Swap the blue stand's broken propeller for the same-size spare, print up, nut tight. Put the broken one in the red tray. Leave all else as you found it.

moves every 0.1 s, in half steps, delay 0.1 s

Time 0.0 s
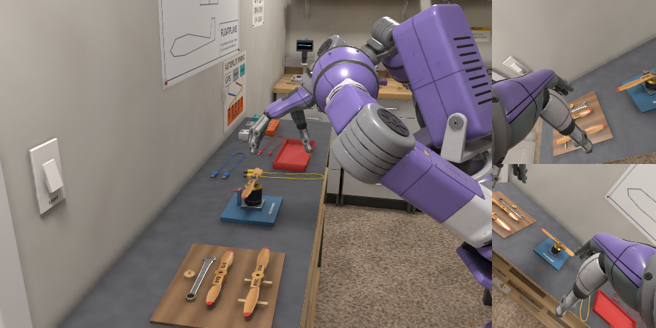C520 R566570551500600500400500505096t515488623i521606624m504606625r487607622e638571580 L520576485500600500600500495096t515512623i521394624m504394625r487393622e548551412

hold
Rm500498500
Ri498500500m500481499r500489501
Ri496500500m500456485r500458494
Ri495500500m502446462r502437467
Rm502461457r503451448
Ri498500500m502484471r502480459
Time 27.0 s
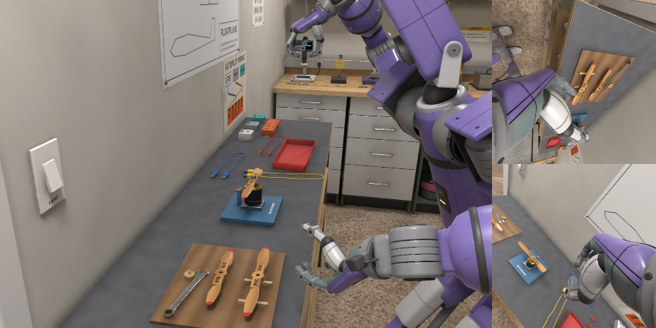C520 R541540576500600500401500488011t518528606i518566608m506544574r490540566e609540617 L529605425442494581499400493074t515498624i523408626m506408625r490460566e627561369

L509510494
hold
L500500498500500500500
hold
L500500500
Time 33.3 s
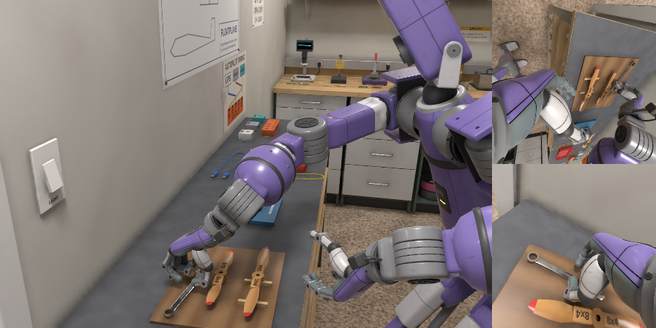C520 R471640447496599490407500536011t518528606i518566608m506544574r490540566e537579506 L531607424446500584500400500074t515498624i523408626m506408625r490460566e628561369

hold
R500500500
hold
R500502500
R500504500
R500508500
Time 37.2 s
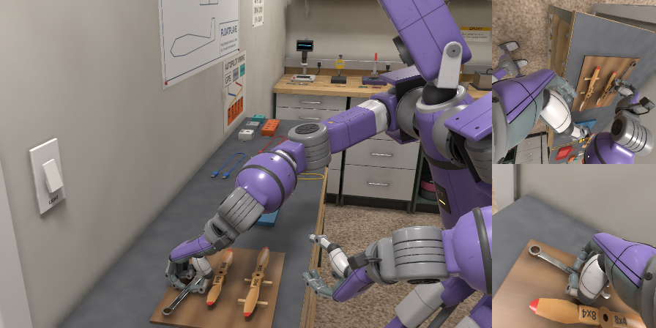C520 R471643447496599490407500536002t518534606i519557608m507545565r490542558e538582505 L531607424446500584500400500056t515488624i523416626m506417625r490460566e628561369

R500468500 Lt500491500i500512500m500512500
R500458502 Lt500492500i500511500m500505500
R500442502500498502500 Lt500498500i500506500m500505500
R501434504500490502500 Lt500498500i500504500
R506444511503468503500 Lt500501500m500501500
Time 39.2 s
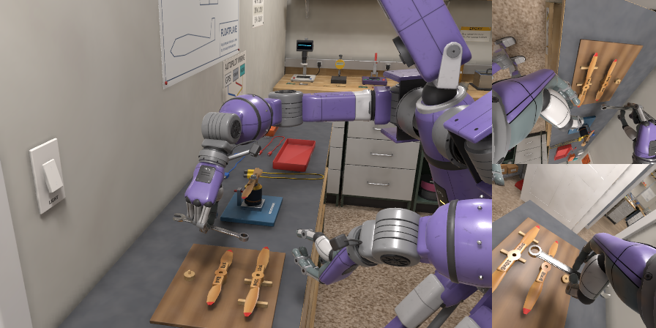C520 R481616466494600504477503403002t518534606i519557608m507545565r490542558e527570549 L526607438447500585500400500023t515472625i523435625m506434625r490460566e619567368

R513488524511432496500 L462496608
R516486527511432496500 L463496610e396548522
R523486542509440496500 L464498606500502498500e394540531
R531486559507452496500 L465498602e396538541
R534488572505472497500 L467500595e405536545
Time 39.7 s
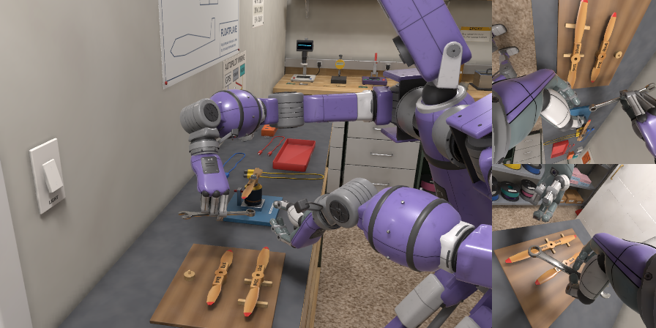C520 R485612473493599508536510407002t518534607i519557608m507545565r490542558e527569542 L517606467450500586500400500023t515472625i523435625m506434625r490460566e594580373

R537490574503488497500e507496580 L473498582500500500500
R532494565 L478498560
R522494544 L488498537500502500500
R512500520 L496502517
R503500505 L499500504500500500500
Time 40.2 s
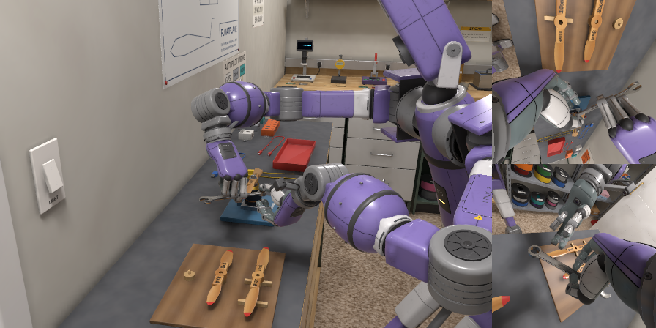C520 R493610490493599510549512413002t518534607i519557608m507545565r490542558e529569559 L511606486451500587500400500023t515472625i523435625m506434625r490460566e575587384

R500500500
hold
L498502502
L493510514503500495500
L489518523506500490500
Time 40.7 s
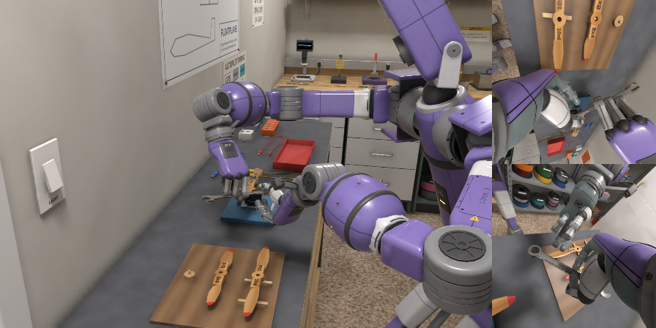C520 R494610491494599510548512413002t518534607i519557608m507545565r490542558e529569560 L510606487451500587500400500023t515472625i523435625m506434625r490460566e575587385

L487518525506500490500
L487512523505498493500
L489506523
L488502521500500498500
L488500519
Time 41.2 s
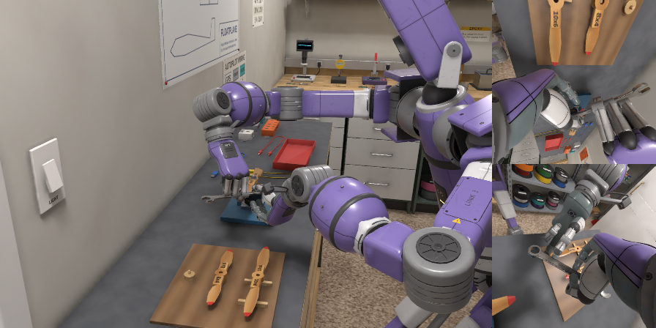C520 R494610491494599510548512413002t518534607i519557608m507545565r490542558e529569560 L507610494450500587493400496023t515472625i523435625m506434625r490460566e570590390

L491500516
L494500510
hold
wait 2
Lt500495499i500502500m500503500
Lt500494499i500503500m500504500
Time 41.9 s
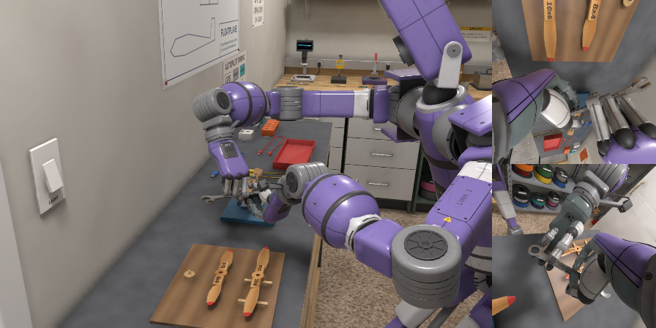C520 R494610491494599510548512413002t518534607i519557608m507545565r490542558e529569560 L505610496450500587493400496023t515472625i523435625m506434625r490460566e567591393

Lt500495500i500504500m500504500
Lt500497500i500504500m500504500
Lt500497500i500504500m500504500
Lt500496500i500504500m500504500
Li500504500m500504500
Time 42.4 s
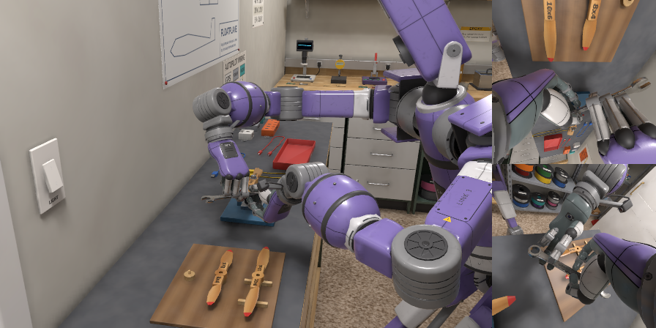C520 R494610491494599510548512413002t518534607i519557608m507545565r490542558e529569560 L505610496450500587493400496011t515466624i523440625m506440625r490460566e567591393

Lt500496500i500504500m500504500
Lt500496500i500504500m500505500
Lt500501500i500504500m501500500
Li500504500
Lt500491497i499502499m500504498r500500499
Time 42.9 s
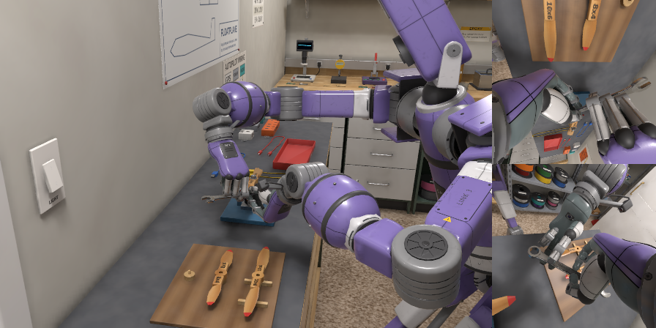C520 R494610491494599510548512413002t518534607i519557608m507545565r490542558e529569560 L505610496450500587493400496003t515463625i524446625m506444626r490460566e567591393

Lt502481493i498506497m499510496r500500497
Lt503473489i497510495m498513494
Lt503474489i498511495r500500497
Lm499513493r500500497
Lt504475489r500500497
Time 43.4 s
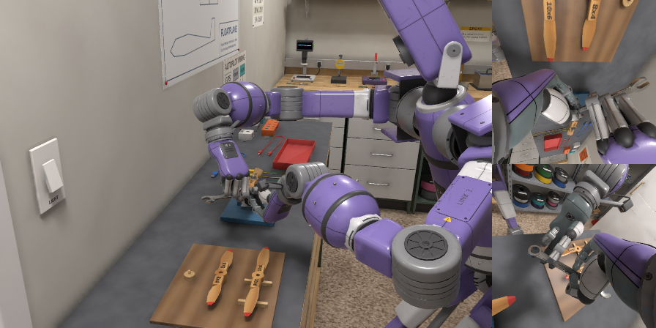C520 R494610491494599510548512413002t518534607i519557608m507545565r490542558e529569560 L505610496450500587493400496000t514461624i523448625m505445625r490460563e567591393

Lr500500497
Lr500499497
hold
Lr500499498
Lr500503500
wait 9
Ri500498499
Rt500501500i500499500
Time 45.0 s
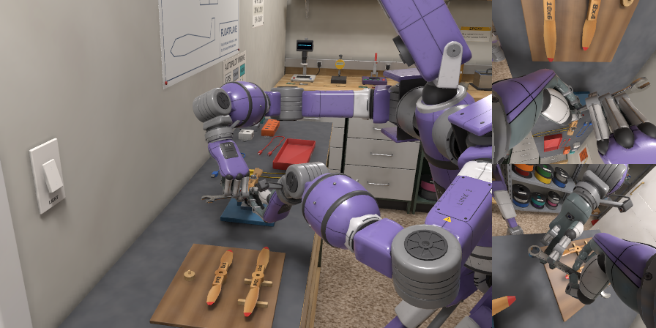C520 R494610491494599510548512413002t518534607i519557608m507545565r490542558e529569560 L505610496450500587493400496000t514461624i524448625m506445625r490462558e567591393

Rt500499500i500501500
Rt500498500i500502500
Rt500497500i500502500
Rt500494500i499507500m500499503r500499503
Rt500497500m500499505r500499505
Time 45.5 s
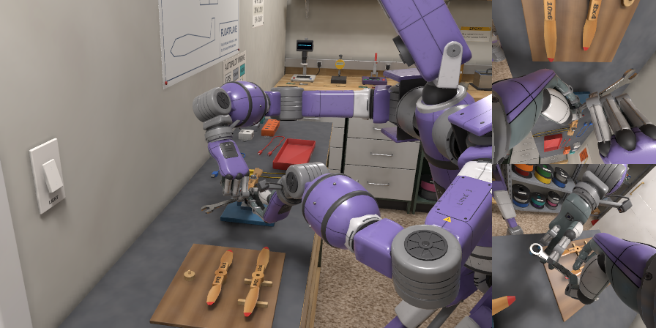C520 R494610491494599510548512413005t518531607i519559608m507545565r490542558e529569560 L505610496450500587493400496000t516460624i524447625m506447624r490462558e567591393

Rm500500506r500499505
Rm500500506r500499505
hold
R500496500
R502486500r500500501
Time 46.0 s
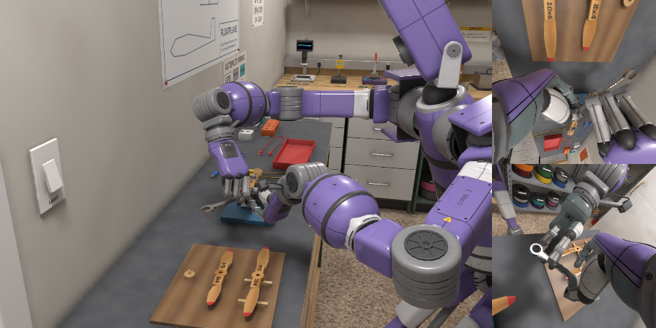C520 R494610491494599510548512413011t518528607i518565608m507544573r490540565e529569560 L505610496450500587493400496000t516460624i524447625m506447624r490462558e567591393

R502472498m500500501
R503462495
R504452499500504500500
R504440520498512500500
R502438547496526501500
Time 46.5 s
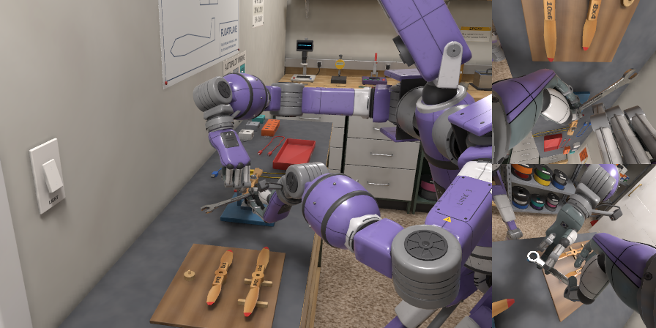C520 R495602490494599510548512413011t518528607i518565608m507544574r490540566e529565559 L505610496450500587493400496000t516460624i524447625m506447624r490462558e567591393

R501454582492546500500e532484600
R501470606489558498500e549494624 L504500501500502500500
R500478621489564498500e565498629 L513498505496508501500
R500480623489566498500 L526496509494518501500
R505484618491564498500 L537494510492526502500
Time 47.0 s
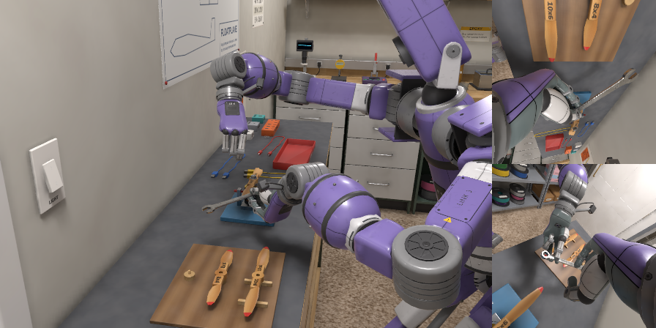C520 R495591512497600505507506400011t518528607i518565608m507544574r490540566e539562585 L507610497453501588493400497000t516460624i524447625m506447624r490462558e567591392

R511492618493564497500 L546494513492534502500
R518500619495564497500 L553494517495538503500
R523508616498564498500 L556496521499540504500
R529516616500564498500 L556496525501542506500e497498503
R534520609500560500500 L551498530502540508500
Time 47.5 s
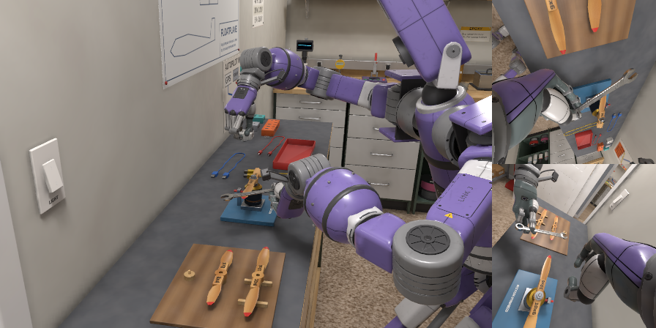C520 R499589544499600500449500414011t518528607i518565608m507544574r490540566e565563609 L520609501481505598496400504000t516460624i524447625m506447624r490462558e566589392

R534524611500560500500 L549500538500540508500
R534524609500560500500 L549504549500542508500
R530520602500554498500 L548506559500542508500
R526516584502546500500 L542508562501540506500
R519512561502534500500 L541508565503538505500
